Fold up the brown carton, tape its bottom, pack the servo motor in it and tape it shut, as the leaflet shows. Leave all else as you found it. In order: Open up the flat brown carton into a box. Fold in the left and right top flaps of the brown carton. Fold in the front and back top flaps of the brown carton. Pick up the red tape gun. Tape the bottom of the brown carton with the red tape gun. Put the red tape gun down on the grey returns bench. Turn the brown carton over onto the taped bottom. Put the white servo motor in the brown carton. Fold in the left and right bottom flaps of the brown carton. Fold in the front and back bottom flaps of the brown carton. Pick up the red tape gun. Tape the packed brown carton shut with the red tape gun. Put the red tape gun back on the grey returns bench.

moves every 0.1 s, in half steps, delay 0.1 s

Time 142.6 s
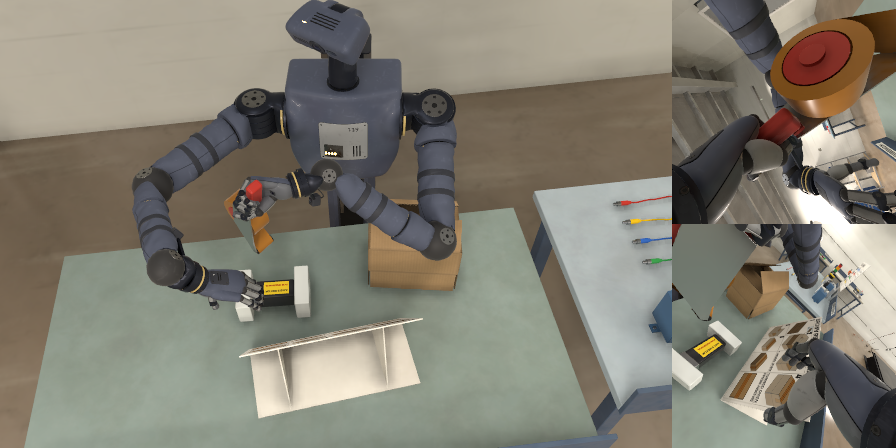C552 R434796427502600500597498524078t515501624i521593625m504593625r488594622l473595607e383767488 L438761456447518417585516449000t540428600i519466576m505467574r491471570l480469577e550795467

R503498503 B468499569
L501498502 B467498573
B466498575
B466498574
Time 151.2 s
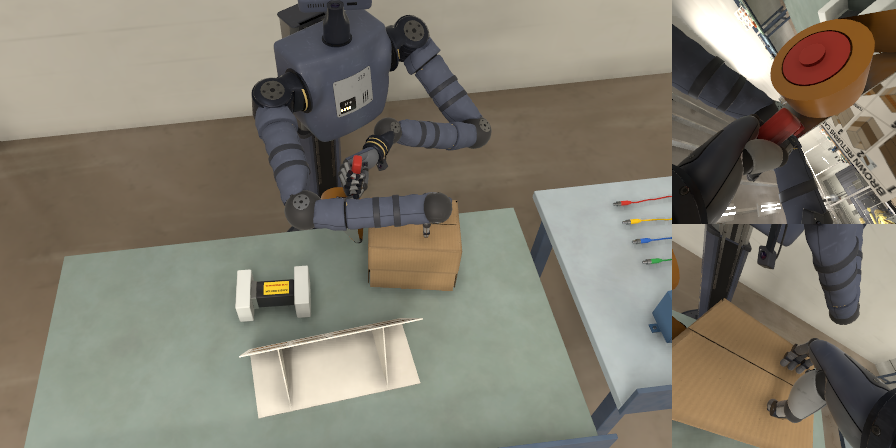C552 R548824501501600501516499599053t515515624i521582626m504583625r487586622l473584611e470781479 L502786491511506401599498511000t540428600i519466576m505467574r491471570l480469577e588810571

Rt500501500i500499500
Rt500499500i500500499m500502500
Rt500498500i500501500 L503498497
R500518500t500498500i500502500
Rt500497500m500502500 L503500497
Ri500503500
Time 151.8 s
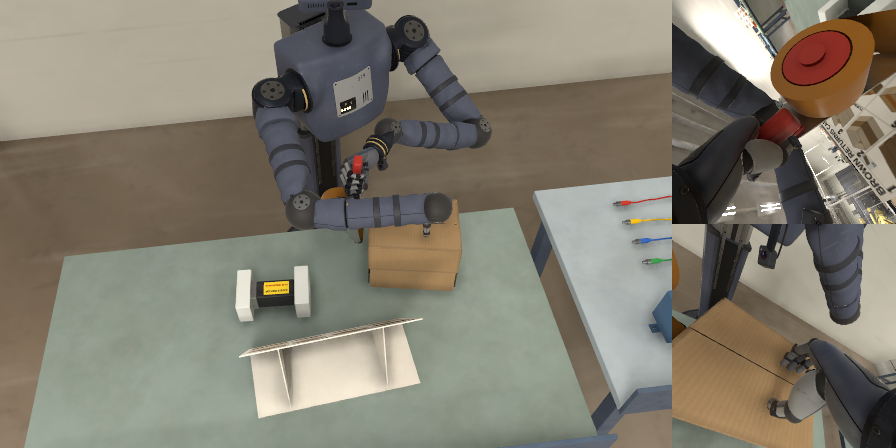C552 R548824501501600501516499599053t515514624i521581625m504583625r487586622l473584611e470781479 L502786491511506401599498511000t540428600i519466576m505467574r491471570l480469577e588810571

Rt500496501
Rm500501500 L507500499502500496500
L517502499501500489500
L519502498500500487500
L513500497500500487500
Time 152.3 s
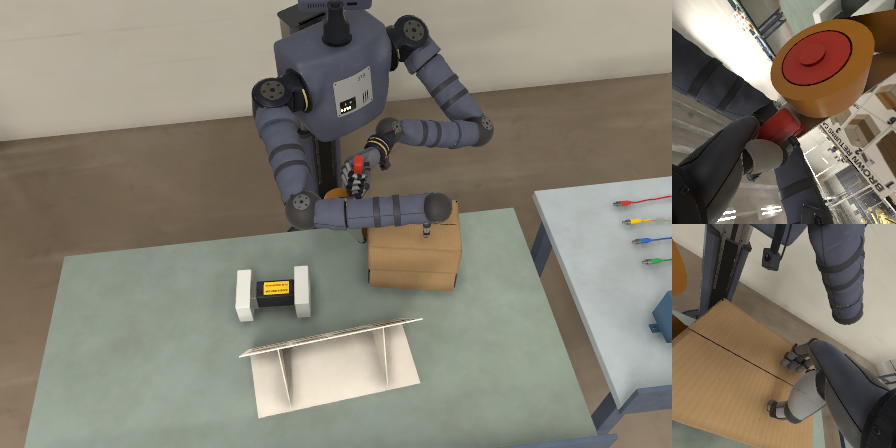C552 R548824501501600501516499599056t515512624i521582625m504584625r487586622l473584611e470781479 L504786491511505401599493511000t540427600i519466576m505467574r491471570l480469577e590807571

L512500496500500484500
L512500496502500483500
L512500496500502484500
hold
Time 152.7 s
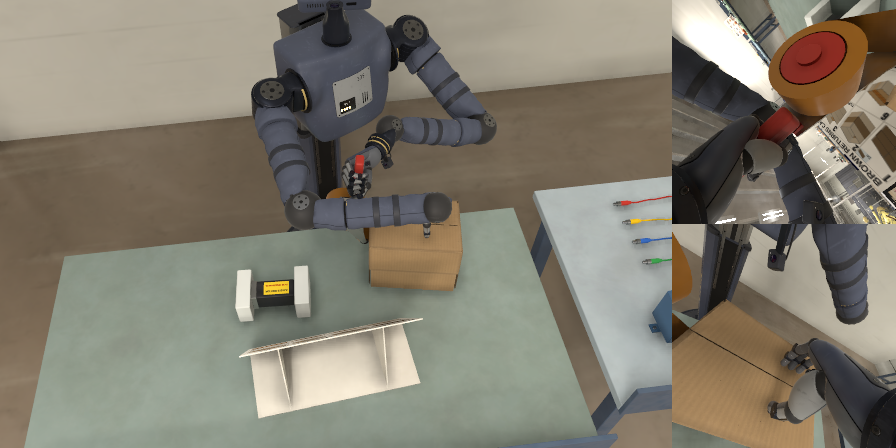C552 R548824501501600501516499599058t513511624i520583625m504584625r487586622l473584611e470781479 L504786491512505401599489511000t540427599i519465576m505467574r491472570l481470577e591806570

Rt502499500
hold
hold
L509500495499502493500
L508500494500502497500
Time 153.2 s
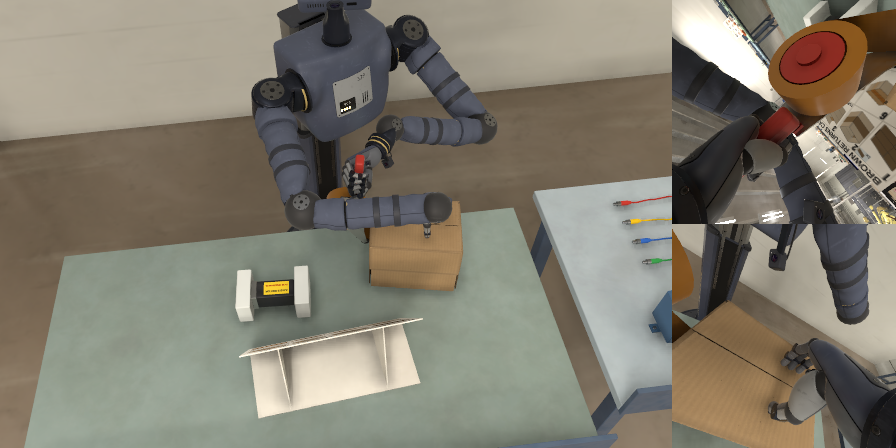C552 R548824501501600501516499599058t513510624i520583625m504584625r487586622l473584611e470781479 L505786491512505401599490512000t540427599i519465576m505467574r491472570l481470578e591806571

L508500494500502497500
hold
hold
hold
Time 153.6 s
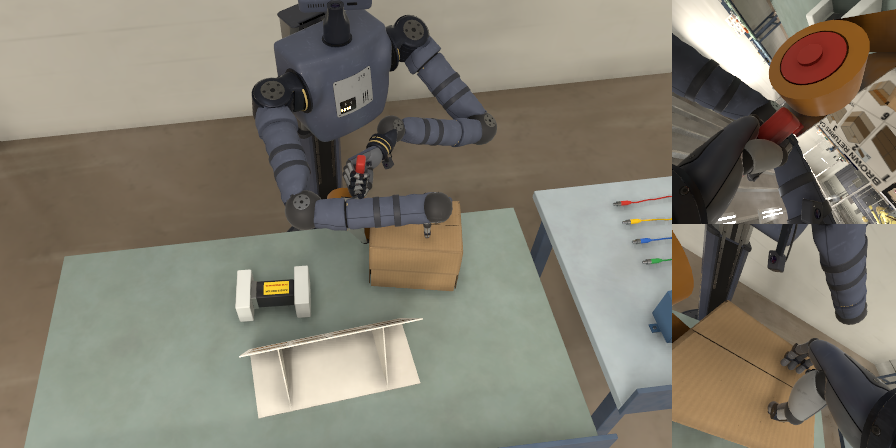C552 R548824501501600501516499599058t513510624i521583625m504584625r487586622l473584611e470781479 L505786491512505401599491511000t540427599i519465576m505467574r491471570l481469577e591806571

L505488496
L505474496
L505466496
L505466496
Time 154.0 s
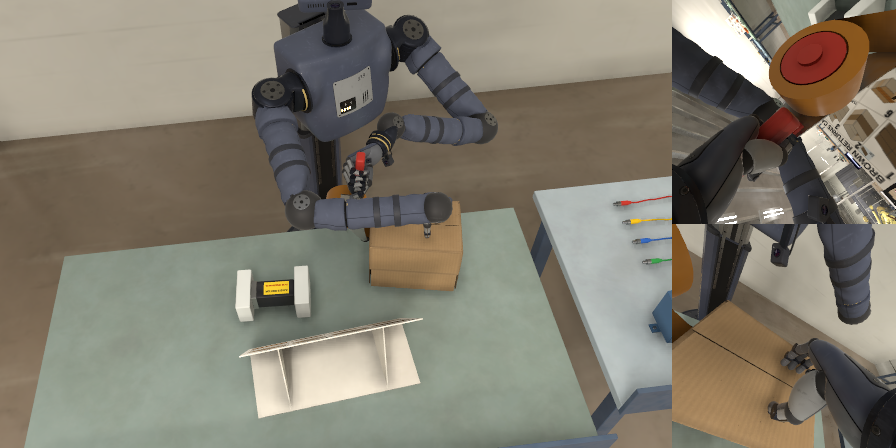C552 R548824501501600501516499599058t513510624i521583625m504584625r487586622l473584611e470781479 L505781491512504401599491511000t540427599i519465576m505467574r491471570l481469577e591803569

L505464496
L506464495
L515468496502502499500
L526474494502502506500
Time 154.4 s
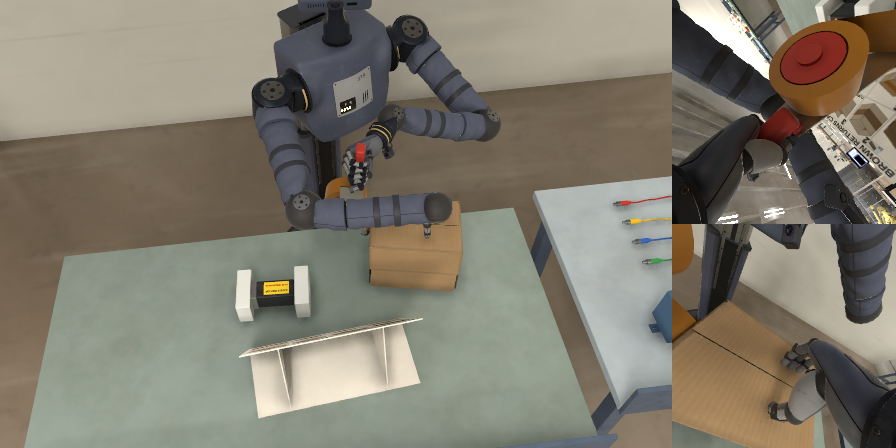C552 R548824501501600501516499599058t513510624i520583625m504585625r487586622l473584611e470781479 L506774491511505401599492511000t540427599i519465576m505467574r491471570l481469577e592798566

L546480494503500513500
L562488491503500520500
L572498491503502526500
L576506490504500527500
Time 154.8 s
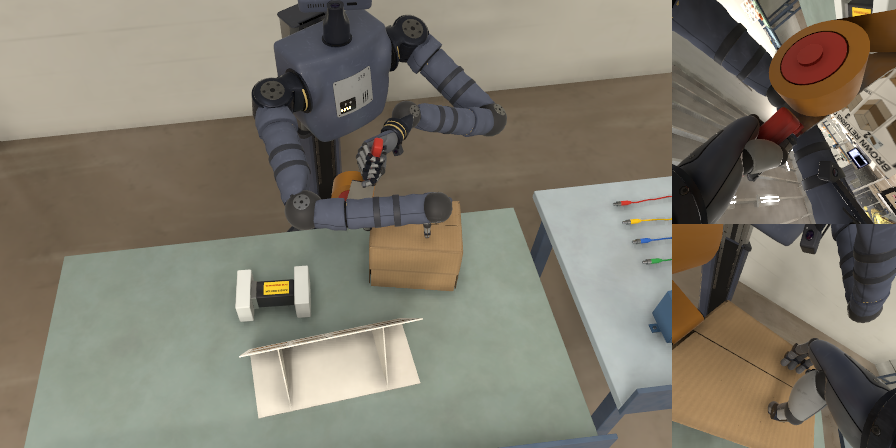C552 R548824501501600501516499599059t513510624i521583625m504585625r487586622l473584611e470781479 L517771490510508401599509511000t540427599i519465576m505467574r491471570l481469577e599800575

L569508490503500523500
L552510491501500514500
L535508492
L523504494500500500500
